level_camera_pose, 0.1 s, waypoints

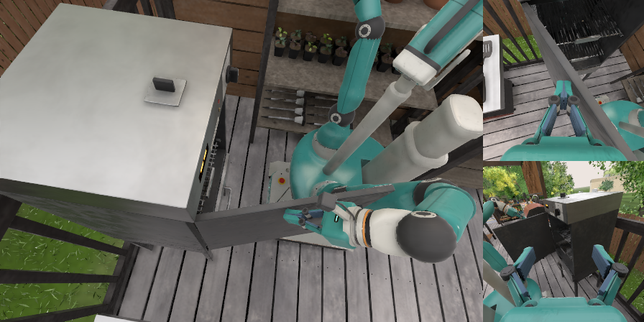R 203 421 815, -58 7 -81, -81 8 58, 96. L 136 522 127, -66 70 29, 40 0 92, 0. Camera 1627, 4 90 44, 100 -5 0
R551605454442507419419508558096 L534631282434570529540500592000

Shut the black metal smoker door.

L533631283435570530543500590000
